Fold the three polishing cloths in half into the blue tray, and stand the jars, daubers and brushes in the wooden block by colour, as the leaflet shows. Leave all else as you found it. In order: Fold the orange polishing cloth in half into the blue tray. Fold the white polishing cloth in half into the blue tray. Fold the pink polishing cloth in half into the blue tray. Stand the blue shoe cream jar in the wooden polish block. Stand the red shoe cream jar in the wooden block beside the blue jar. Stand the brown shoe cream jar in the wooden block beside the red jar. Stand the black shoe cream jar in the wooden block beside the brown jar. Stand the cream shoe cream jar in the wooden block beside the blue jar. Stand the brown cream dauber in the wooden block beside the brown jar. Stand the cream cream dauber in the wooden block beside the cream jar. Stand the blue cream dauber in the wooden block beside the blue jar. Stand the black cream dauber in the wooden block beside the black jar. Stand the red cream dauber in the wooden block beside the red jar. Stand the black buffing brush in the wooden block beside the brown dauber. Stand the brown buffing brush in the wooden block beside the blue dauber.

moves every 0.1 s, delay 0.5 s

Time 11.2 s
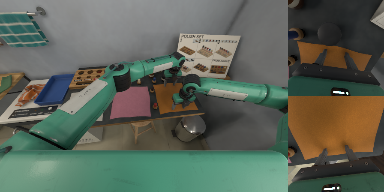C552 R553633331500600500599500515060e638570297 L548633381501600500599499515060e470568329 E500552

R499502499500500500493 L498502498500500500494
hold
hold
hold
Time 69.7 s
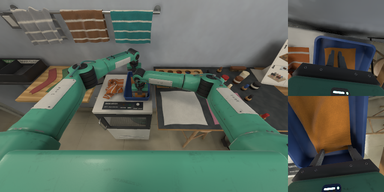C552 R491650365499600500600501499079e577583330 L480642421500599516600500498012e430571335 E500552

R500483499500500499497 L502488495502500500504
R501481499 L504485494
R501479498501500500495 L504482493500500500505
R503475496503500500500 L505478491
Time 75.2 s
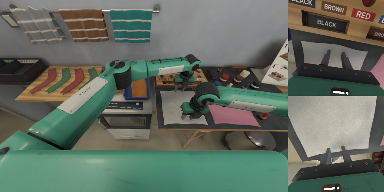C552 R558627311500600500600500500036e647568284 L560626361500600500600500499036e471565329 E500552

R499505499 L499505499
R499504499 L499504499
R499504499 L499503498
R499503499 L499502499
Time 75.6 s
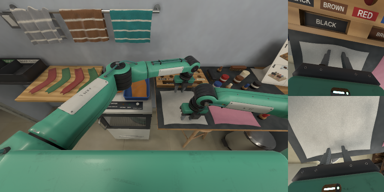C552 R558628311500600500600500500036e646569284 L560628361500600500600500499036e472566329 E500552

R499502499 L499503499
hold
hold
R499502499500500500493 L499503499500500500493
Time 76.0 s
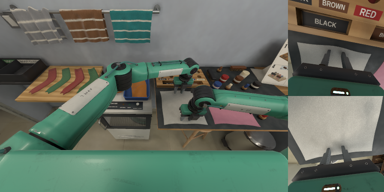C552 R558631311500600500600500500036e646570284 L559631361500600500600500499036e472566329 E500552

hold
hold
hold
R499502499500500500494 L498503499499500501494
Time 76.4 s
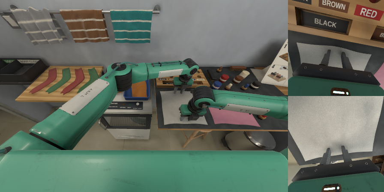C552 R558632311500600500600500500036e646570284 L560632361501600500600499500036e472567329 E500552

hold
L499503499500500500500
hold
R499502499500500500493 L498503499500500500493
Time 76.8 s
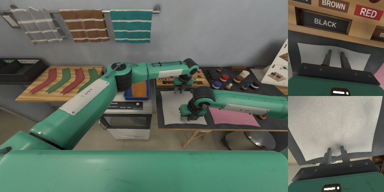C552 R558632311500600500600500500030e646570284 L560632361501600501600499500030e472567329 E500552

hold
hold
hold
R499502499500500500493 L499503499500500500493
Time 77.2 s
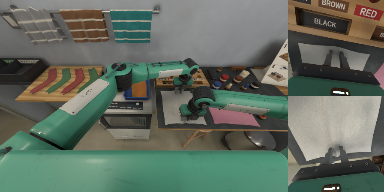C552 R558632311500600500600500500024e646570285 L560632361501600500600499499024e472567329 E500552

hold
hold
hold
R499502499500500500494 L499503499500500500494
R499502499500500500494 L499503499500500500494
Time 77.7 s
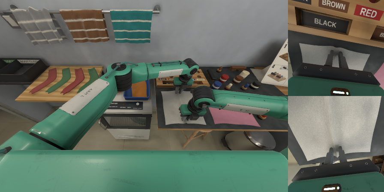C552 R558632311500600500600500500018e646570285 L560632361501600500600499499018e472567329 E500552

L499503499500500500495
hold
hold
hold
hold
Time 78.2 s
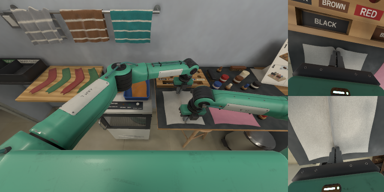C552 R558632311500600500600500500003e646571285 L560632361500600500600500499003e472567329 E500552

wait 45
R500497499 L499497499
R500491499 L499491499
R499485498 L499485499
R498482498 L499481498
R499480499 L499479499500500500500
R499479499 L499479499
R499477499e500488502 L500478499
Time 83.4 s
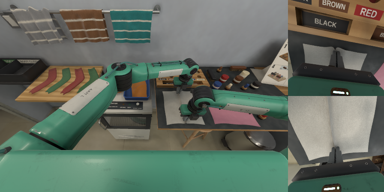C552 R558632311500600500600500500003e646570284 L560632361500600500600500499002e472567329 E500552

R499477499e500487502 L499476499
R499476499 L499475499
R499476499 L499476499
R499477499 L499477499
